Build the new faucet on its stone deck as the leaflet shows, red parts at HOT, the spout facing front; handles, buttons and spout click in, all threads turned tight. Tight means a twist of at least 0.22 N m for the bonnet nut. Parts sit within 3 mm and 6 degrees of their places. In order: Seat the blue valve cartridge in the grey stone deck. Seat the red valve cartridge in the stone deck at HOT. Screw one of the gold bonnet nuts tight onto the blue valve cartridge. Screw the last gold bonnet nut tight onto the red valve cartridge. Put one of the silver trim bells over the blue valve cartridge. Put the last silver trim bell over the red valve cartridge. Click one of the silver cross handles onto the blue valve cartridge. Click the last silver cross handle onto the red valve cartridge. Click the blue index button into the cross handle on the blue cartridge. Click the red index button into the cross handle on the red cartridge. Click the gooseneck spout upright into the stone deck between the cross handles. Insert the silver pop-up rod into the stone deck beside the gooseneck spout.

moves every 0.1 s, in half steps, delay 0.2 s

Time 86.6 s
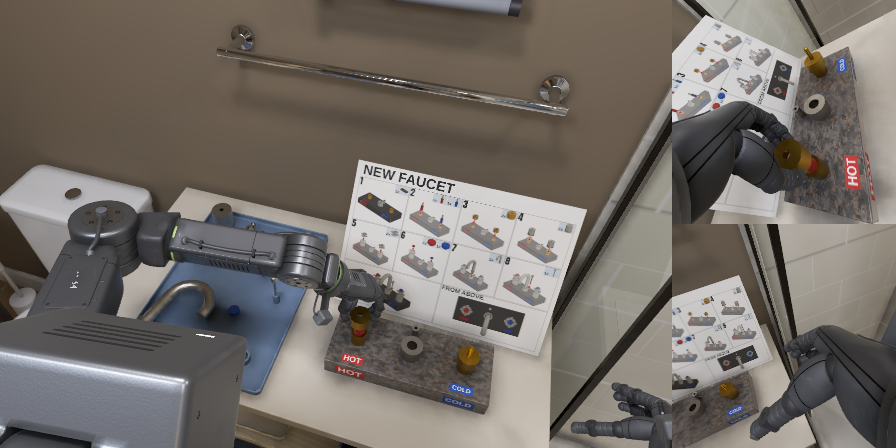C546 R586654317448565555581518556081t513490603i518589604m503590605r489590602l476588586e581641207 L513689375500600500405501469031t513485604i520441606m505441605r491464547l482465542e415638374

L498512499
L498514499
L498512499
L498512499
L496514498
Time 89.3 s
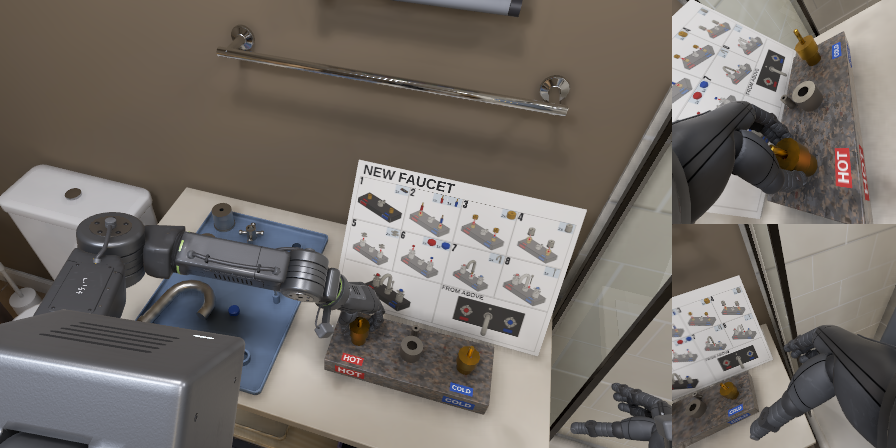C546 R585654317448565555581518556081t513490603i518589604m503590605r489590602l476588586e581641207 L513699375500600500405500469034t513487605i520441605m505441605r491464547l482465542e416643373

L535498538t500500499i500493500m500493500r500500501l500500501
L537498534t499500500i500488500m500488500r500501503l501502502
L545498518t502500500i500487500m500487500r500503504l500501503
L547498499i500491500r500501505l500501505
L539496478t507500501l500501504
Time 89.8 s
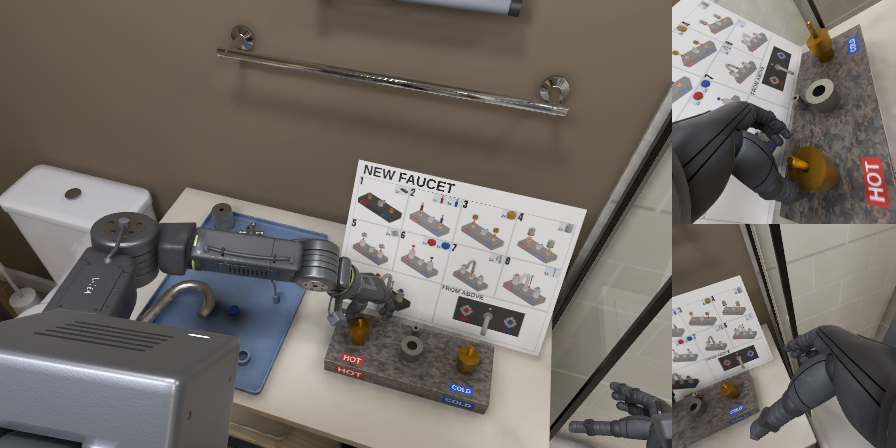C546 R585654317448566554581518556081t513490603i518589604m503590605r489590602l476588586e581642207 L519700381500600500405500469055t508499604i520431605m506431605r492465549l482466544e422644373

L525496459t509499501r500500502l500500503
L504498451t513500501r500500502
L485500451t515505501l500500501
L466502465t515512500r500500502
L455502484t509516499
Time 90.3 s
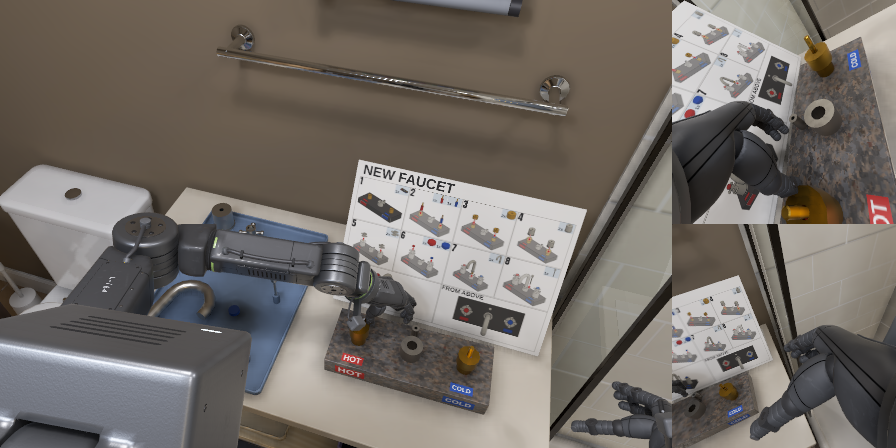C546 R586654317448565555581518556081t513490603i518589604m503590605r489590602l476588586e581641206 L526699377500600500405500470050t509487604i520424605m506425605r492466553l482466548e428644373

L455502506t501514499l501500501
L466502522t498509499r500500501e473488501
L480502530t497505499
L494500532t496501500
L507498532t494498500
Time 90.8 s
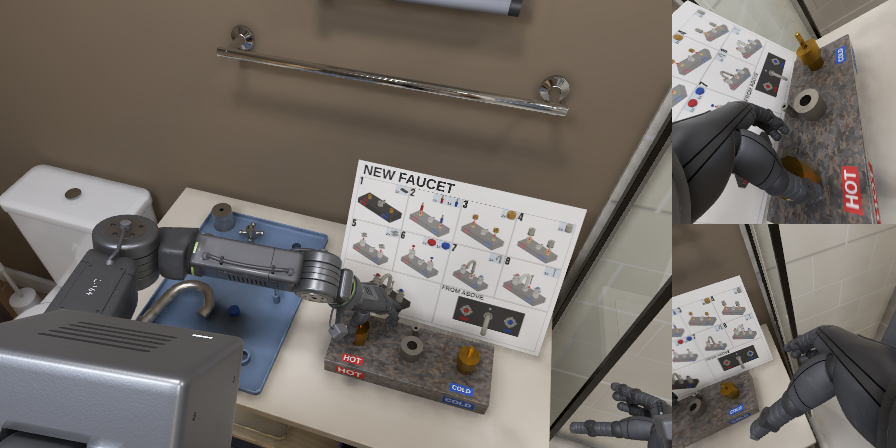C546 R585654317448566554581518556081t513490603i518589604m503590605r489590602l476588586e581641207 L518699376500600500405500469068t522505604i520424605m506425605r492466555l482467550e422645373

L520496529t493495501
L534496518t491491501
L545496503t493489501
L542498480t499488501
L531498461t504491501
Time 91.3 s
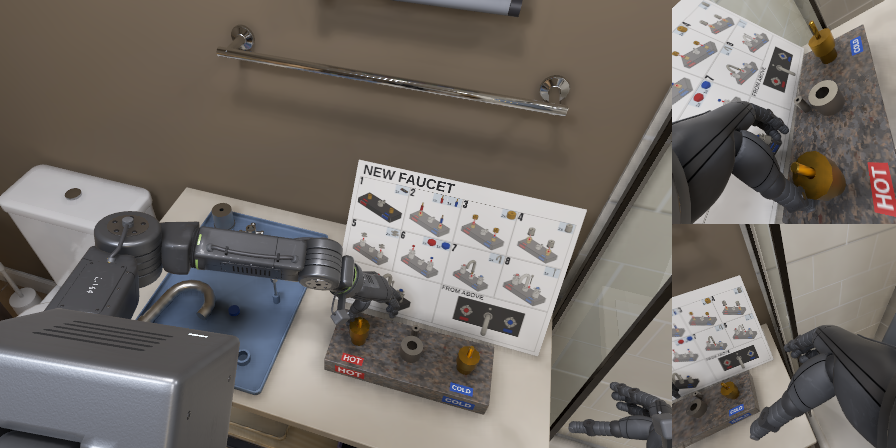C546 R585654317448566554581518556081t513490603i518589604m503590605r489590602l476588586e581641207 L520700382500600500405500469068t508506603i520424605m506425605r492466556l482467550e423643373

L507498450t509494501
L485498451t513499502
L466500465t514506501
L455502482t511513501
L454504504t504517500
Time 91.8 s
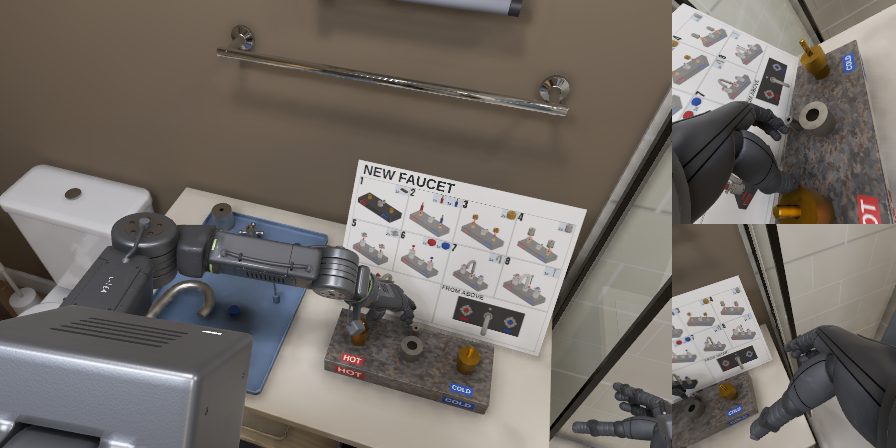C546 R586654317448565555581518556081t513490603i518589604m503590605r489590602l476588586e581641206 L525699375500600500405500470046t511483604i520424605m506425605r492466556l482467550e428644373

L459504519t497517499
L457504513t495514499
L453504501t494509499
L462502492t492501500
Lt494494500
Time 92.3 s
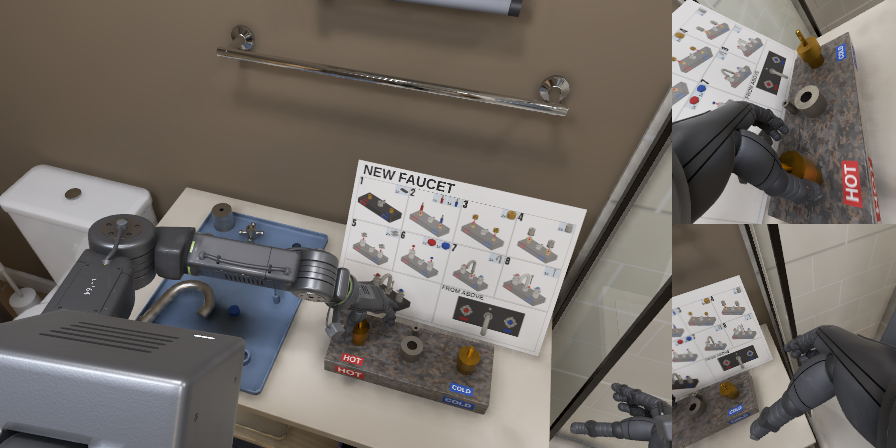C546 R585654317448565554581518556081t513490603i518589604m503590605r489590602l476588586e581641207 L516699376500600500405500469066t519504604i520424605m506425605r492466556l482467550e420644373

Lt495492501
hold
hold
hold
L502496525t500499500
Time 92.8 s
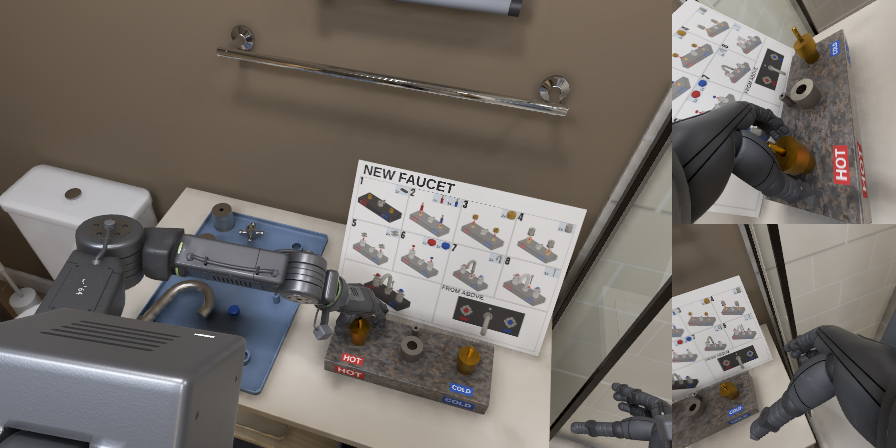C546 R586654317448565555581518556081t513490603i518589604m503590605r489590602l476588586e581641207 L513700375500600500405500469061t512498605i520424605m506425605r492466556l482467550e416644373

L511494549500502500500e519486506
L528494563e538488508
L548498555e556492508
L564498529
L567498502
